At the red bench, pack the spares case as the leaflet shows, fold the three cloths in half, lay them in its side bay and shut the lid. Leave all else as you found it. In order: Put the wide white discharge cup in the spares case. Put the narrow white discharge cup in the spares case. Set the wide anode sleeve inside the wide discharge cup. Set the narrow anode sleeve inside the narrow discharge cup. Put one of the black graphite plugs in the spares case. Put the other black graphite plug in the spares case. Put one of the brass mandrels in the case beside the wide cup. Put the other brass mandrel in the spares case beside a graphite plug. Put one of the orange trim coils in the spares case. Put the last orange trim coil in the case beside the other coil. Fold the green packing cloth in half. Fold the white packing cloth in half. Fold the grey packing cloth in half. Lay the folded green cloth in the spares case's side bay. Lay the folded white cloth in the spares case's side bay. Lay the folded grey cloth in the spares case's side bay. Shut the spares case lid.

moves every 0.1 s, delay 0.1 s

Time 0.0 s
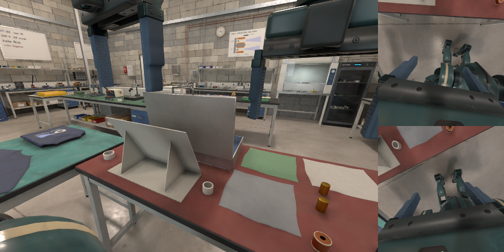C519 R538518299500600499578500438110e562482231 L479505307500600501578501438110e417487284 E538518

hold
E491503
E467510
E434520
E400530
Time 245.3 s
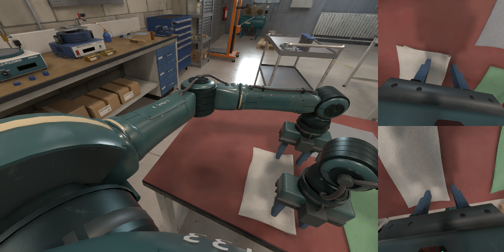C541 R560604285500600500590500457050e609523234 L582603329500600500590500457050e508549336 E543540

R501494500 L500495500
R501484500 L501485499
R501477503 L501477503
R500475510501500499500 L500475509501500500500
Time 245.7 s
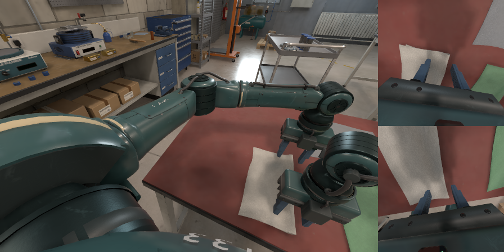C541 R560600285500600500590500457050e609521233 L582599329501600500590500457050e508548336 E543540

R498479521503500499500 L497479520502499499500
R494487532504499498500 L493486531504499499500
R492493539504499498500e482497523 L491493538505499498500
R492495541504499498500 L491496540505500498500
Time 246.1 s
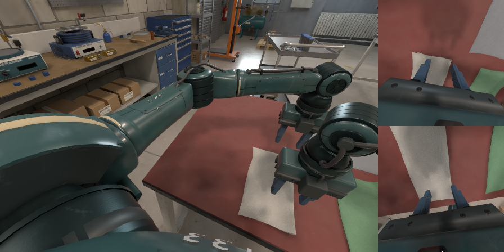C541 R559592295502600504591500458050e606518236 L580591339502600504591500458050e506544337 E543540

R493495542505500498500 L490495540505500498500
R493495542506499498500 L490495541505499498500
R492495542506499498500 L490495540505499498500
R492495541505499498500 L491495540505499498500
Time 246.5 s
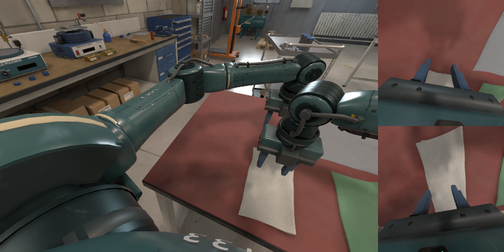C541 R556590315505599512591500459050e596519249 L576589358505599512591500459050e499542341 E543540

R492495541505500498500 L491494540505499498500
R492495542505500498500 L490494541505499498500e491492503
R492495541505499497500 L490495540505500498500
R493495541505499497500 L490495540505500497500
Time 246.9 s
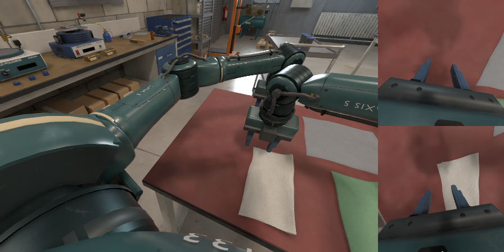C541 R552587333508598518591500459050e584522258 L571586375508598519591500460050e496539343 E543540

R494495536505499498500 L492495535504499498500
R495496526504499499500 L494496525503499499500
R497498515 L498498514502500499500
R499499507
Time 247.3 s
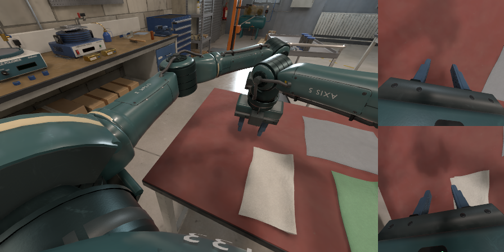C541 R550586344510597523592500460050e576524263 L569584386510597523592500460050e496539343 E543540

hold
hold
hold
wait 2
B501498500
